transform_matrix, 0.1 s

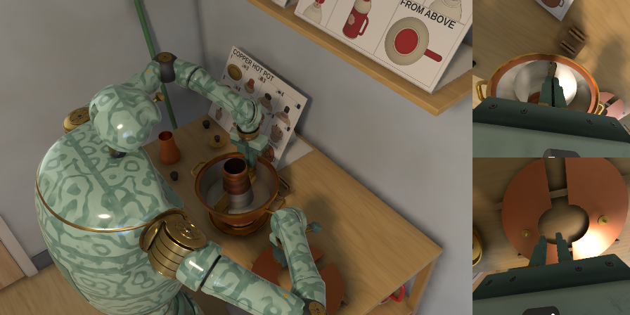R 375 -248 68, 2 0 -100, 5 -100 0, 19. L 481 68 174, 0 0 -100, 34 -94 0, 2. Base. Camera -120 -834 1309, 36 60 -72, 81 -58 -7
right matrix: 0.999 0.048 0.016 0.375 0.048 -0.999 0.003 -0.248 0.016 -0.002 -1.000 0.068; gripper: 0.019
left matrix: 0.942 0.336 0.001 0.481 0.336 -0.942 -0.004 0.068 -0.001 0.004 -1.000 0.174; gripper: 0.002
base: 0.000 0.000 0.000

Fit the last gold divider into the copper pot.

left matrix: 0.942 0.336 0.002 0.480 0.336 -0.942 -0.005 0.067 0.000 0.005 -1.000 0.165; gripper: 0.000
